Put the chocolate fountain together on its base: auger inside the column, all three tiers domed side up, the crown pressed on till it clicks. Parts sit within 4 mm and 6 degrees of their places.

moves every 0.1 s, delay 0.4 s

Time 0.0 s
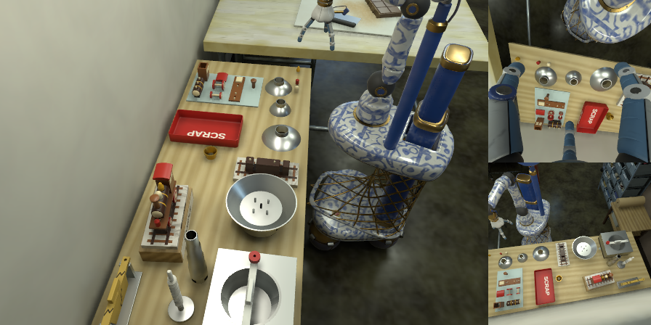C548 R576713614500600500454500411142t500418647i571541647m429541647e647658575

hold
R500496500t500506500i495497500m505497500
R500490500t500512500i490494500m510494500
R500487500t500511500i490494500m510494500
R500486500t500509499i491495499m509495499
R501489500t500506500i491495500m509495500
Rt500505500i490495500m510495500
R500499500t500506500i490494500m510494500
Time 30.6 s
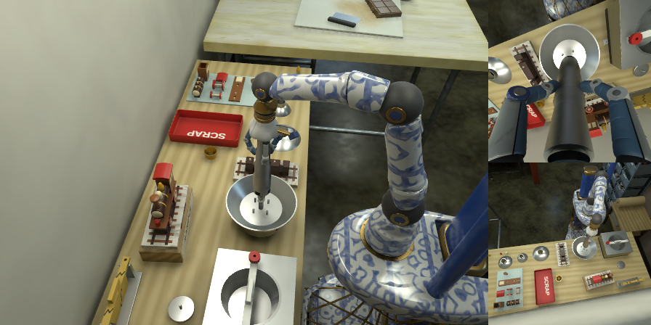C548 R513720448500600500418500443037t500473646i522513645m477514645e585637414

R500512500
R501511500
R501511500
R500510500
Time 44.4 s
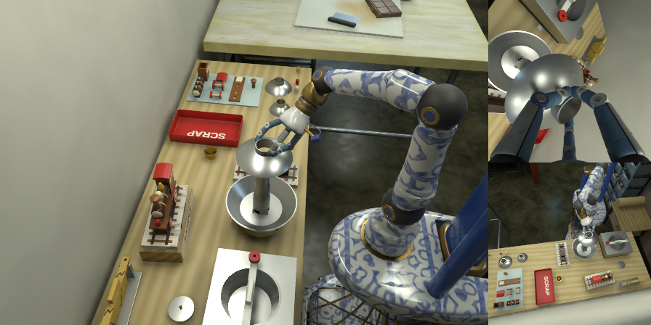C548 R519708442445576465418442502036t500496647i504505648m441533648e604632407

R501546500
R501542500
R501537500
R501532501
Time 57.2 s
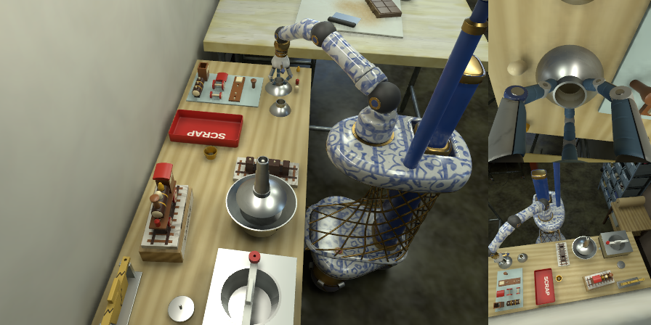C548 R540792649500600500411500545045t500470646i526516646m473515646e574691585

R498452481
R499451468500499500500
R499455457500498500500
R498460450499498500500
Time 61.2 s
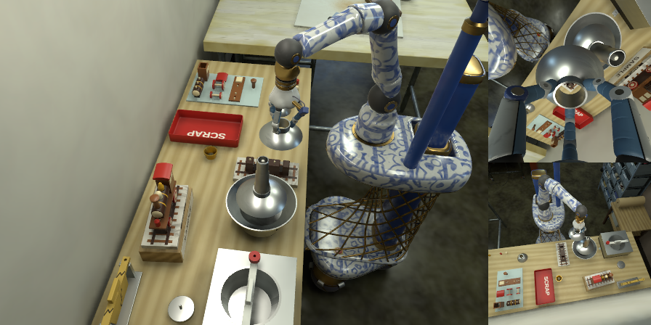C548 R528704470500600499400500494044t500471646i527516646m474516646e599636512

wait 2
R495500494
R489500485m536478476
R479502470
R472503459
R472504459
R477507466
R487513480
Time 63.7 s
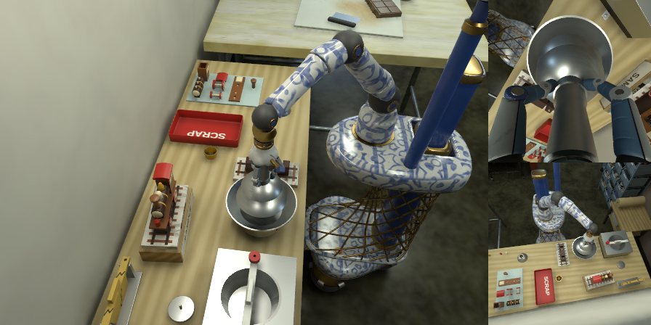C548 R514742448500600499400500493044t500470646i527516646m474515646e574652498

Rt500513495i483489493m516490493
Rt500499500i500500501m500500501
Rt500499500i500501500m499500500
Rt500499500i501501500m499501500
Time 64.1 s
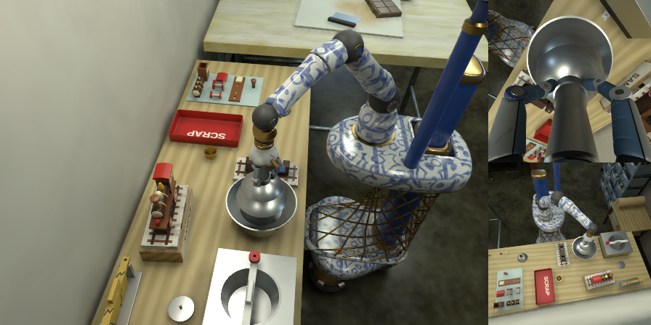C548 R514742448500600499400500493044t500470646i527516646m474515646e574652498

Rt500499500i501501500m498501500
Rt500497500i502501500m497502500
Rt500493500i506503500m494503500
hold
Ri503501499
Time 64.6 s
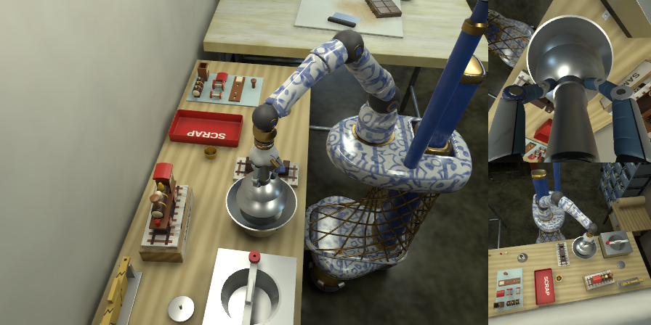C548 R514742448500600499400500493050t500467646i529518647m472516646e574652498

hold
hold
R500492500t500499500i501501500m498501500
R500482500t500498500i502501500
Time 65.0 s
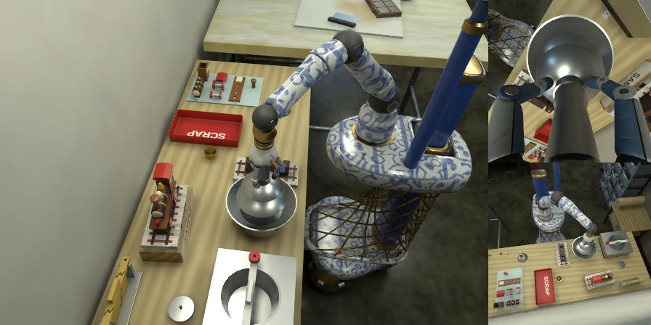C548 R514742448500600499400500493062t500461646i534520647m467519646e574652498

R500466500m498501500
R500453501
R501448502
R502450506
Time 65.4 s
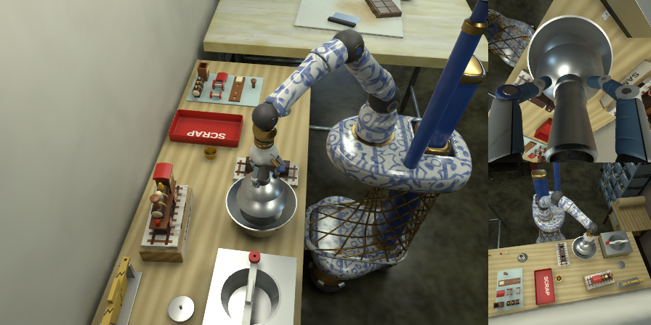C548 R514738448500600499400500493064t500460646i535520646m465520646e575651498

R503461519
R505475534
R508491548
R509506556500502499500
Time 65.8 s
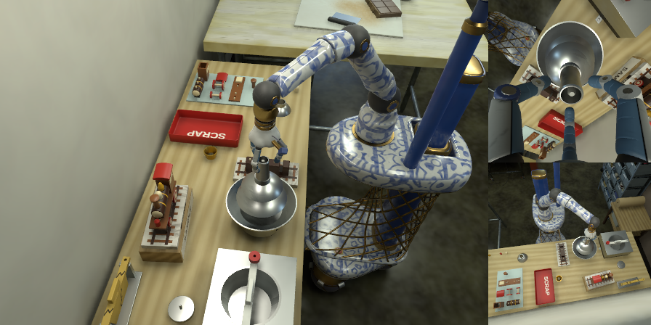C548 R514717449499600499400499493066t500459646i536521646m464520646e579648500

R510516558
R509523557501503500500
R509526555501504500500
R510527555501504500500
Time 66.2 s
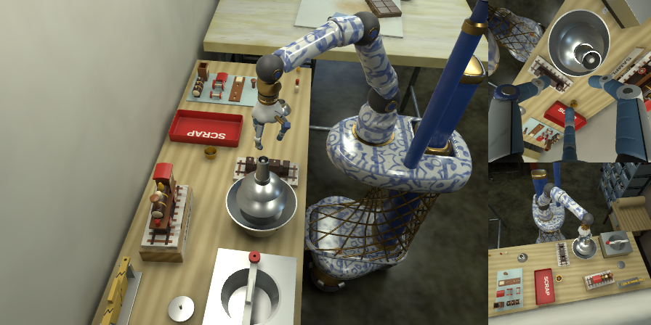C548 R517712469500600499400500495066t500459646i536521646m464521646e588641510

R510528555501503500500
R509529555500504500500
R509528554500504499500
R509527556501504499500
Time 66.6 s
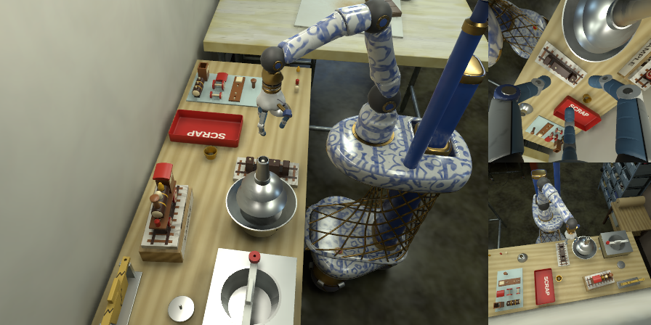C548 R521723493500600499400500499066t500459646i536521646m464521646e596637517

R509526556501504500500
R510526556501504500500
R510525556501504500500
R509523556501504500500
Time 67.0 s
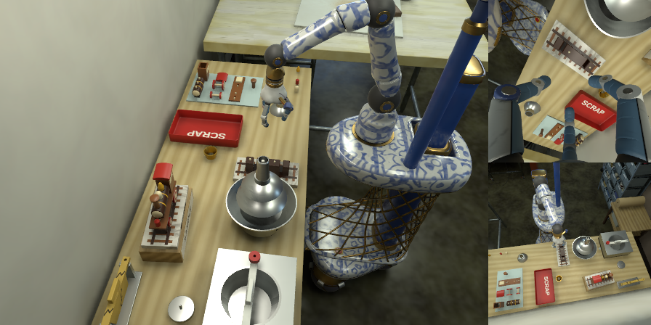C548 R525736517500600499400500505066t500459646i536521646m464521646e598636522

R510523557501504500500
R510522558501504500500
R510521558501503500500
R510521558501504500500
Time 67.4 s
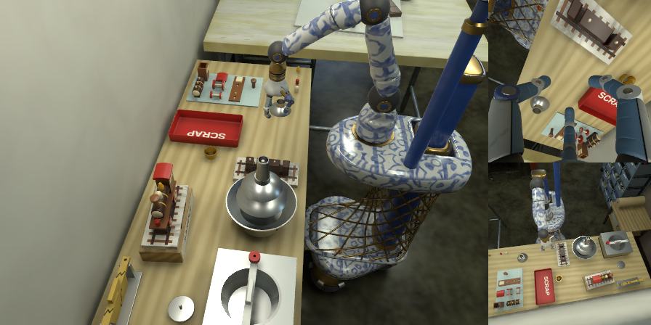C548 R529747542500600499401500511066t500459646i536521646m464521646e594638528

R509521557501504500500
R509521558501504501500
R509523557501504501500
R509525556501504500500
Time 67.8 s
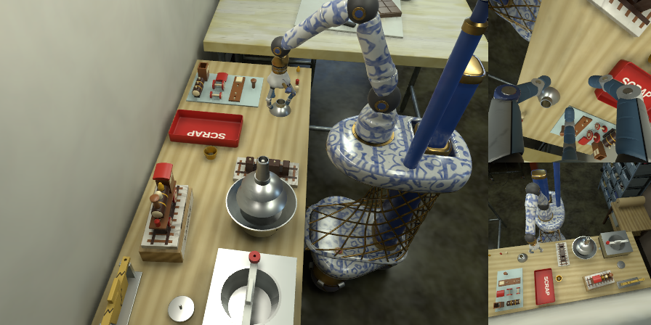C548 R533756567501600499401501517066t500459646i536521646m464521646e588642538

R508528549501503500500
R507530540501503500500
R504524525
R501515512501501501500
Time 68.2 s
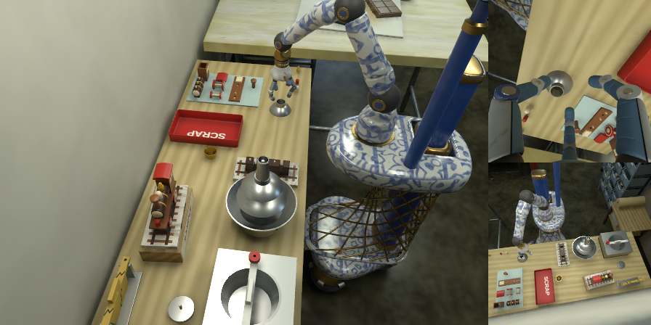C548 R537767592500600500403501522066t500459646i536521646m464521646e582650552

R500508504501501501500
R500504502
hold
hold
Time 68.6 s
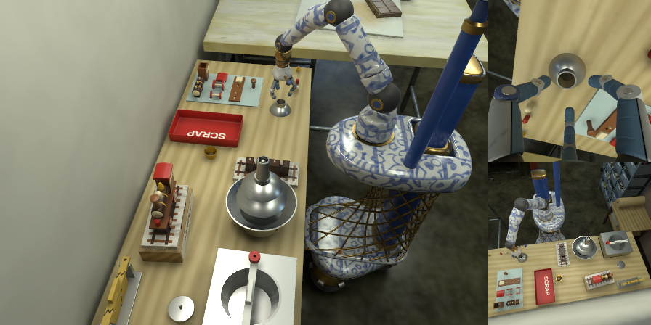C548 R539777605500600500403500525066t500459646i536521646m464521646e579657561

R500500499
hold
R500500500
hold
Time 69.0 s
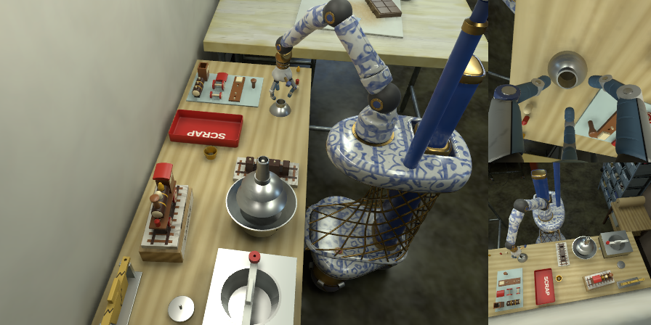C548 R539778605500600501403500526066t500459646i536521646m464521646e578658562

R500501500t500502500i498499500m502499500
R502506501t500504499i494497499m506497499
R505513501t500517496i478488494m522488494
R504522501t500501500i499499500m501499500
R502527500i504502502
R500524500t500493502
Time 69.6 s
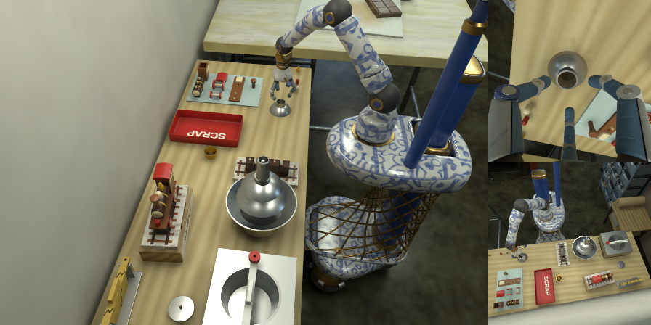C548 R539779605500600501403500526063t500460646i534520646m466520646e578659563

R500517500m495503501
R500509500i502501500
hold
hold
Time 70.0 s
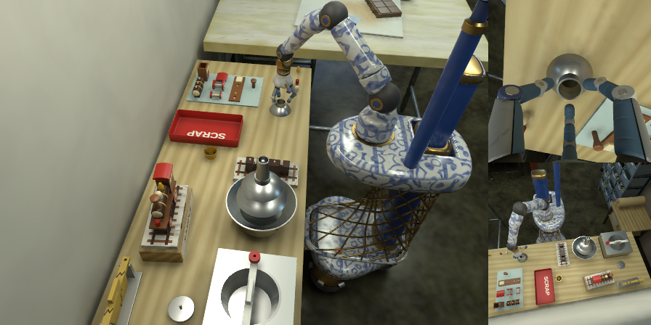C548 R540790606500600500403500526057t500462646i531518646m469518646e575664566

hold
Rt500504500i496498500m504498500
hold
Rt500504500i496498500
Rt500504500i496498500m504498500
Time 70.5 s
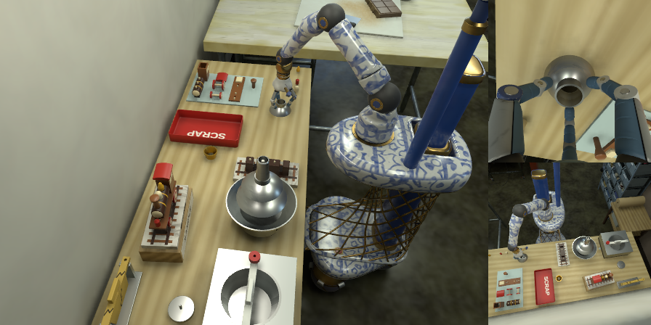C548 R540792606500600501403500526060t500462646i533519646m467519646e574665567

Rt500504500i496498500m504498500
Rt500504500i496498500m504498500
Rt500504500i496497500m504498500
Rt500504500i496497500m504498500
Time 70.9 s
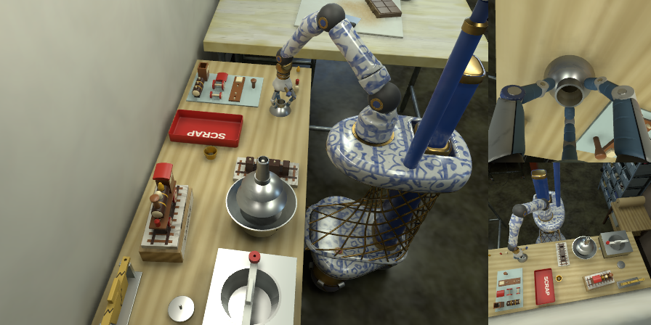C548 R540792606500600501403500526050t500467646i529517646m471517646e575665567

Rt500499500i499499500m500499500
Rt500511496i485491493m515491494
Rt500523490i471484483m528483484
Rt500531484i463479474m537479474
R500495500m536480475
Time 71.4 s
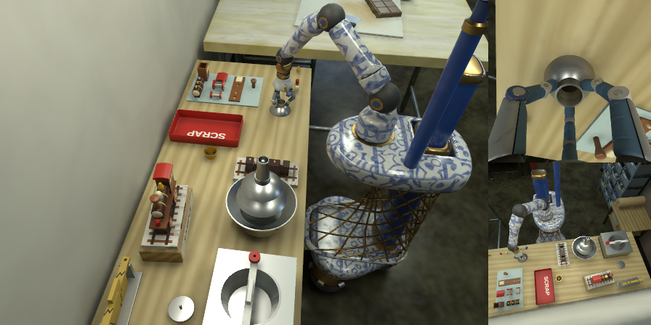C548 R540792606500600501403500526040t500472646i524513646m476514646e575665567

R500487500
R500474497
R500458490t500528485
R498450479
R497450465499499499500
R496454456499498499500
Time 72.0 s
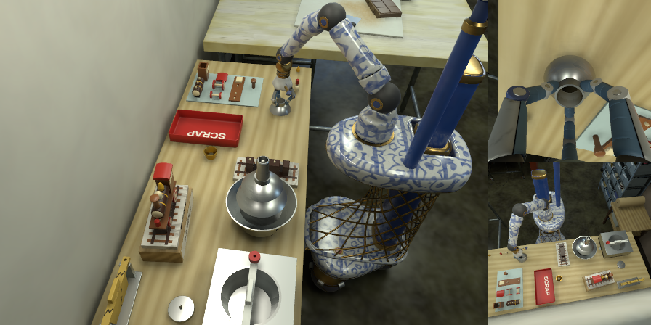C548 R540788605500600501403500526038t500474645i523513646m476513646e576662565

R495458450500497500500
R495462446500497500500
R495466444499496499500
R495468442499496499500
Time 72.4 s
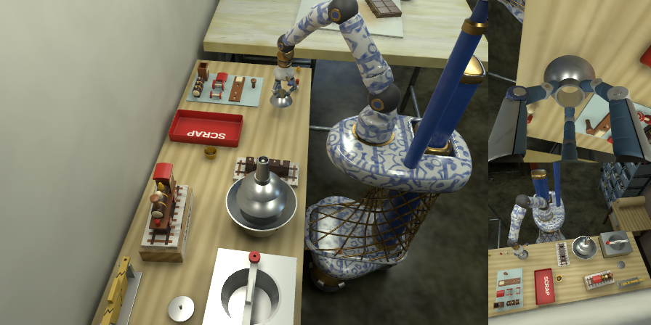C548 R539767594500600501403500525038t500474645i523514646m476514646e584648551

R495470442499496499500
R495470441499495499500
R494470440499495500500
R495471441499496500500
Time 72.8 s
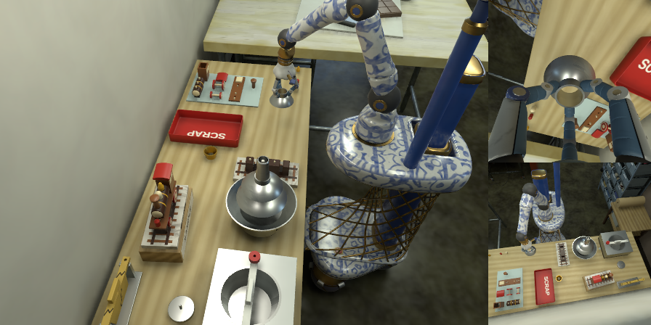C548 R538751571500600501402500520038t500474645i523514646m476514646e595638535

R495471441499496499500
R494471441499495499500
R494471441499495500500
R495472441499496500500
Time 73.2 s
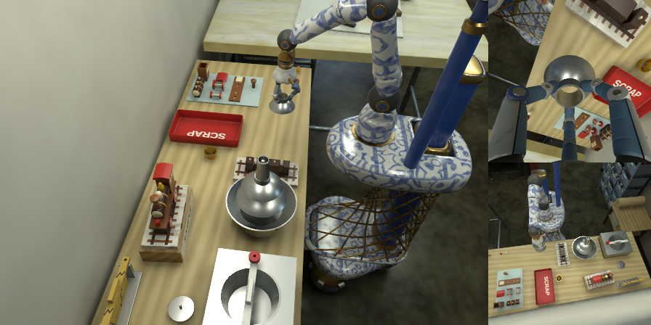C548 R536739546500600501401500514038t500474645i523514646m476514646e605634526

R494471440499496500500m537481475
R493472440499495500500
R493472440500495500500
R493473441500496500500
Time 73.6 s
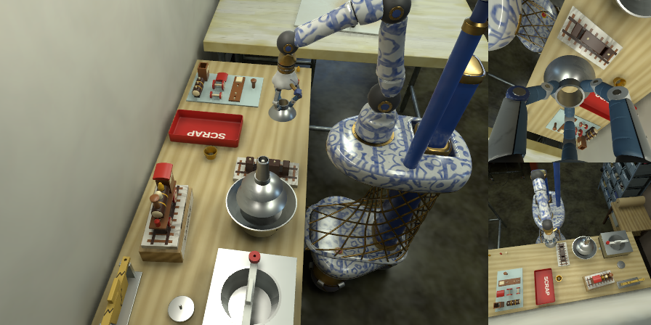C548 R534726521500600501400500508038t500474645i523514646m476514646e610633521

R491474441499496500500
R489477443499496500500
R486482446499496500500
R487488456499497500500
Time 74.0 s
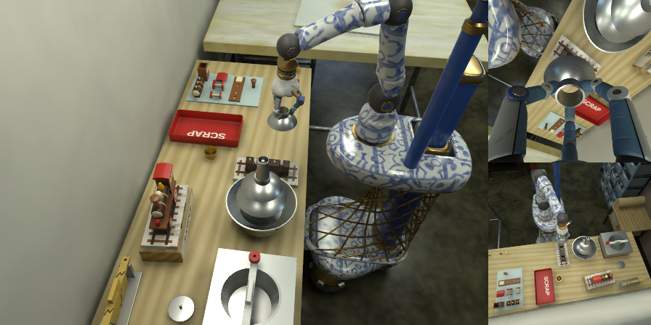C548 R531714495500600501400500501038t500474645i523513646m476514646e606634518

R490493472499498500500t500527486i464481475m536480475
R494497486
R497498494
R499499497
